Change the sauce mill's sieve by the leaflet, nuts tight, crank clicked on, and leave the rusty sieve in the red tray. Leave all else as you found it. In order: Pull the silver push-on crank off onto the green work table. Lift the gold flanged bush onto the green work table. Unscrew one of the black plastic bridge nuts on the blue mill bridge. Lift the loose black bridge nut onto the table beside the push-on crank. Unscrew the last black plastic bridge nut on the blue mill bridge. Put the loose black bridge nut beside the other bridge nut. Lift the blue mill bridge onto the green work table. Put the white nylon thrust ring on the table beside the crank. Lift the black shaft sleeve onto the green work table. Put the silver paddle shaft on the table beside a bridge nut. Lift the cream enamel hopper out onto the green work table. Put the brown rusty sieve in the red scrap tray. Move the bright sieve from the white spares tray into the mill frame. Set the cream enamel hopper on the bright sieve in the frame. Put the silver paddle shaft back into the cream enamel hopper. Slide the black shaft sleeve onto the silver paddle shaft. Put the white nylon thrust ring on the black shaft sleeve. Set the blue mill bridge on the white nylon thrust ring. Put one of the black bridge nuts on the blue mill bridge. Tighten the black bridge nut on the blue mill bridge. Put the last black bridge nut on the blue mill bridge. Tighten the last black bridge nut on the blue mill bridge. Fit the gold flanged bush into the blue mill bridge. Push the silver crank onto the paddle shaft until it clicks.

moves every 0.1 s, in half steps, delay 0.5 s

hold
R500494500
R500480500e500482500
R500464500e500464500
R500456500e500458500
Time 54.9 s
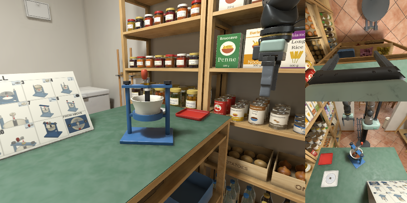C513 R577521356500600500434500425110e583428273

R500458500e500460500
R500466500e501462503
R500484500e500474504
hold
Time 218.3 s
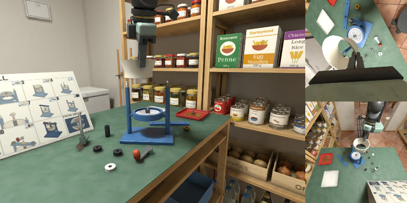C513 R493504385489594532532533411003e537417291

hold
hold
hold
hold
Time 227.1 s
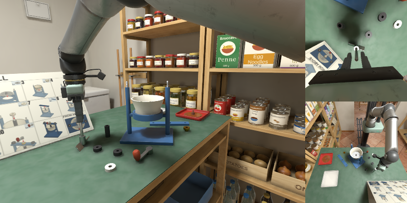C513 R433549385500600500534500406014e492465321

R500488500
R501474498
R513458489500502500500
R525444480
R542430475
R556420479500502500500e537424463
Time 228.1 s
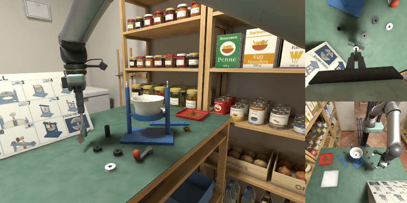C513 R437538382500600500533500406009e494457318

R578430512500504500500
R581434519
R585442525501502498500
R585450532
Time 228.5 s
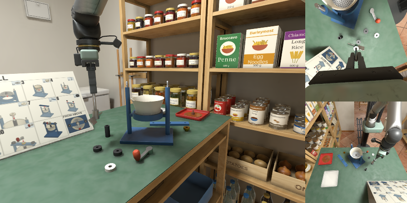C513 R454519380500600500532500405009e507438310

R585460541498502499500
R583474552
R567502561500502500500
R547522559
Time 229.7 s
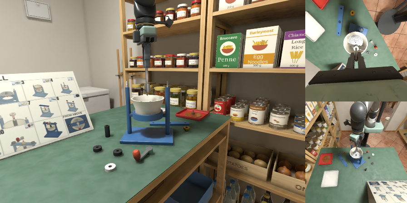C513 R493504402500600500527500404009e524434318

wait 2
R500512500
R500528500
R500544500
R501552498e489508503
R500542500
R500528500
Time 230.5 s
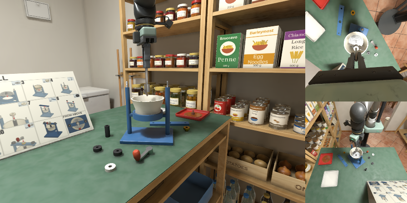C513 R493504402500600500527500404009e524434318

R502526501
R502528501
R500524500
R500516500
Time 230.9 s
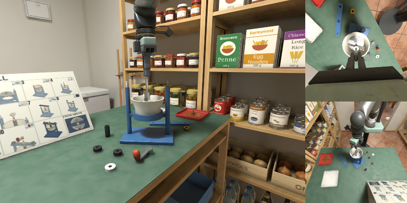C513 R493515402500600500527500404009e522436319

hold
R500500500
hold
hold
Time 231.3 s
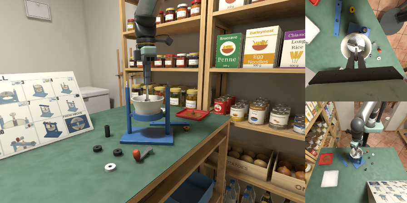C513 R493521402500600500527500404009e522437320

R500502500502500501521
hold
R500500500500500500500
hold
hold
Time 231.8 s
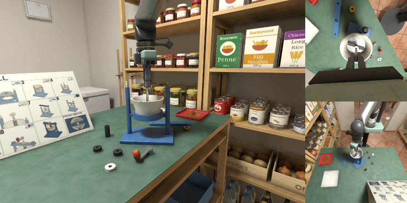C513 R493522402500600500527500404009e521437321

hold
R500488500
R500474500
R500458500
R496448500500498500508
R472454500500494500500
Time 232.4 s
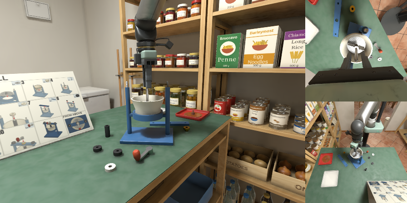C513 R493522402500600500527500404030e522437320

R445468503500488500500
R423490507498482499500
R411510507500478500500
R406530507500476500500
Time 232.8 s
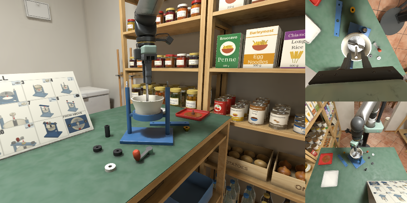C513 R493515402500600500528500404030e523435319

R414546506500474500500
R423562507500474500500
R435570505500474500500
R445580503502472501500
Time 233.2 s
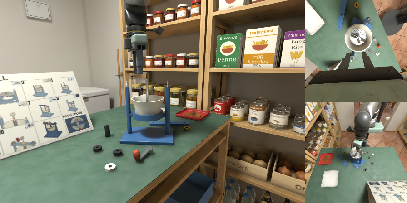C513 R480510403500600500538500407038e517441322

R456588505502474501500
R467592502500476500500
R476594502500476500500
R486588501501478503500e482538511
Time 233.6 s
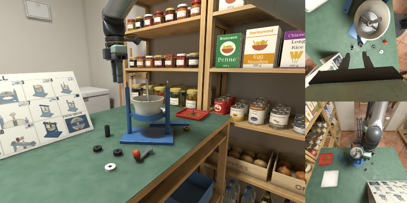C513 R463519404501600500553499415038e509451327

R491580500501484503500
R496558500500490500500
R499534502500494500500
R501516503
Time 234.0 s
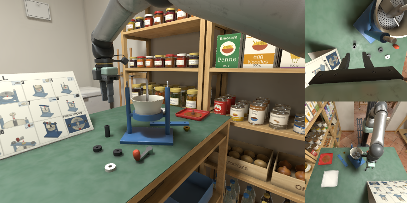C513 R452541405501600500571499430038e502466332

hold
R500500500
hold
hold
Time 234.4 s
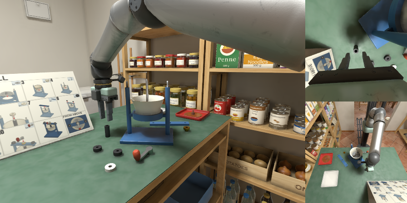C513 R451556405500600500578499438038e500471334

R500510500
R500522500
R500534500
R501540498
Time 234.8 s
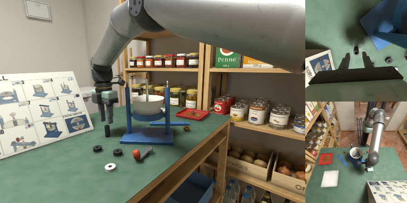C513 R451558405500600500579500438038e500472334

R500532500
R500518500
R500508500
hold
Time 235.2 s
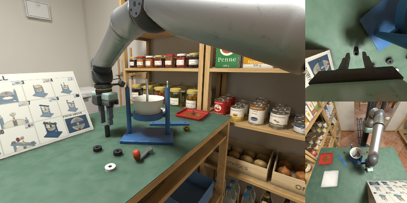C513 R451561405500600500579500438038e500474335

R500500500500500500462
hold
hold
hold
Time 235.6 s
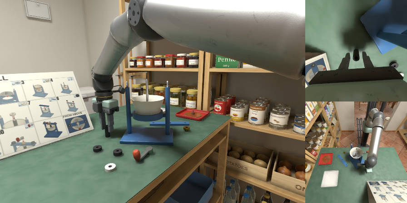C513 R451567405500600500579500438038e499477335

hold
hold
R500486500
R500470500
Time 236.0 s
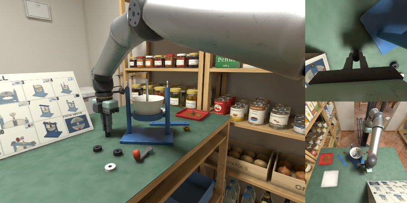C513 R451567405500600500579500438018e499477335

R501446498500506500500
R503424499500514500500
R507406499500518500500
R513400498500522500500
R519400499500526500500
R524400498500526500500
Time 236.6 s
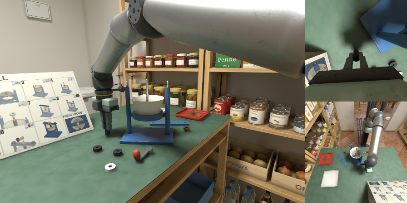C513 R451562405500600500578500438018e500473334

R529402498498526499500
R534402496498528499500
R541406496500528500500
R549410495500528500500
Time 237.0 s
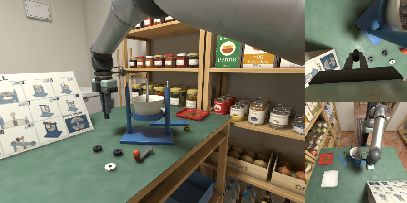C513 R453541404500600500568501427018e503462331

R556414495498528499500
R565422495498528499500e526456478
R576432495500526500500
R582446494500524500500
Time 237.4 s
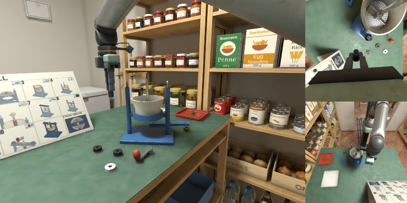C513 R459522404500600500553500415018e507454328

R584474495498520499500
R576502495498516499500
R552516497501512498500
R529518498501506498500
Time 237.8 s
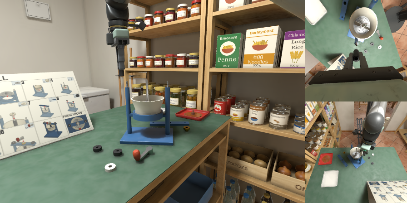C513 R471503403500600500533500406018e514444323

R510514499
R502506501500502500500
R500500500
hold
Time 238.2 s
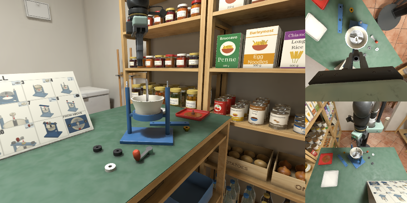C513 R491497402500600500517500401018e523434317

hold
hold
hold
hold
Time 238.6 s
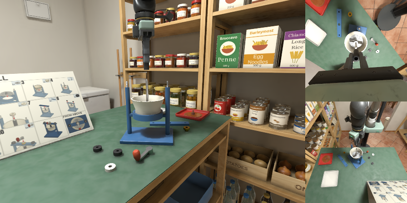C513 R493499402500600500514500401018e523433317

R500512500
R500524500
R499536502
R499540502
R502532501
R503524499
R500526500
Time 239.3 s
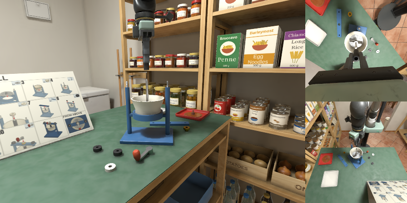C513 R493500402500600500514500401018e523433317

R500534500
R500542500
R500546500
R500548500
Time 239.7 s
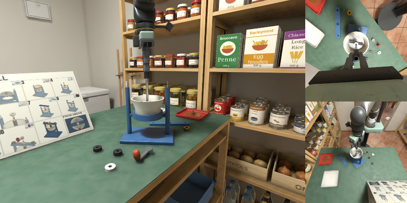C513 R493509402500600500514500401018e523434318

R500546500
R500546500
R500542500
R500532500
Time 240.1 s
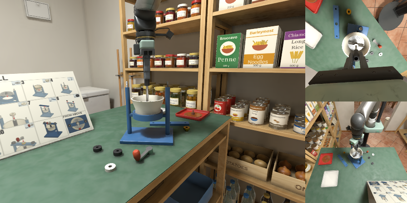C513 R493517402500600500514500401018e522436319

R500518500
hold
hold
R500502500500500500520
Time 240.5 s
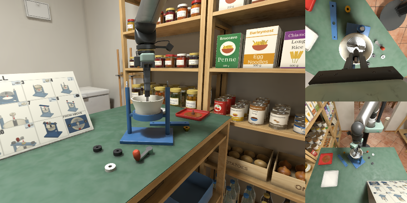C513 R493526402500600500514500401018e521438321

hold
hold
hold
hold
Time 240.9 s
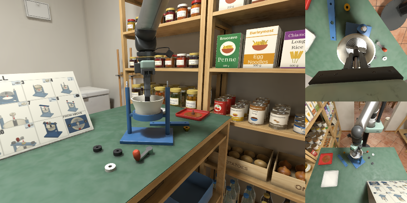C513 R493531402500600500514500401018e520439322

hold
R500486500
R500468500
R500444500
R500428500e504486484
R498426496e504486481
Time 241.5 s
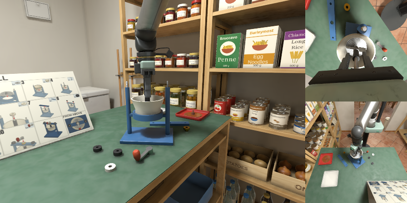C513 R493531402500600500514500401038e520439322

R492436486500500500508e505482480
R481466461e502476469
R468500438e496472459
R460530424500502500500e491476456
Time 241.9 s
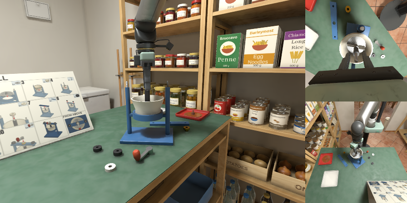C513 R493520402500600500514500401038e521436319

R459550422
R460564424498502499500
R461570427
R465576432500502500500
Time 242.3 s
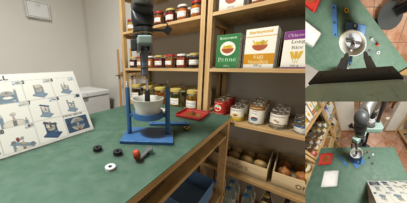C513 R489512394500600500514500401046e522431312

R468578436500504500500
R468582438500504500500
R469586441
R472586445500502500500
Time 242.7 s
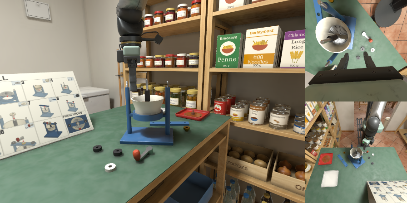C513 R481523379500600500513500401046e520428306

R474588448
R476586454500502500500
R479578460e459530504
R486558471500502500500e468524503
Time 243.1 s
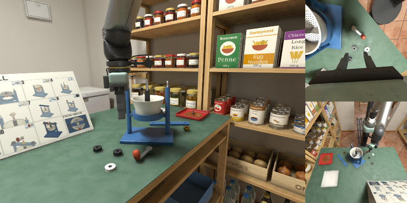C513 R473544363500600500511500401046e513430303

R491536483e482516504
R497516494e493508501
Re498500499
hold
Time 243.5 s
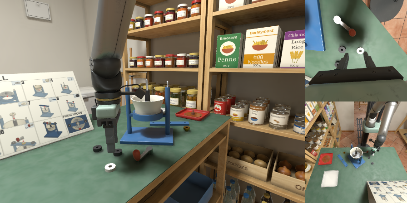C513 R468561353501600500509500400046e506435304

hold
hold
hold
R501514498
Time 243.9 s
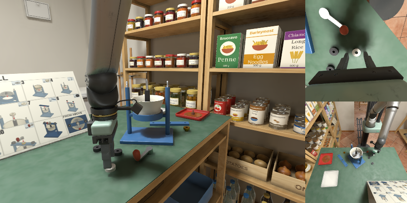C513 R466568350501600500508500400046e501439304

R501526498
R502526501
R502520501
R500512500
hold
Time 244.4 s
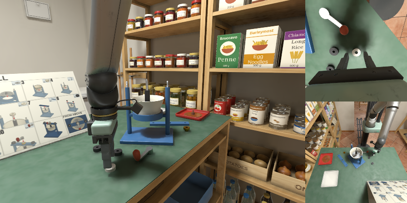C513 R467569350501600500508500400046e501440304

hold
R500500500500500500460
R500500500500500500460
R500500500500500500469
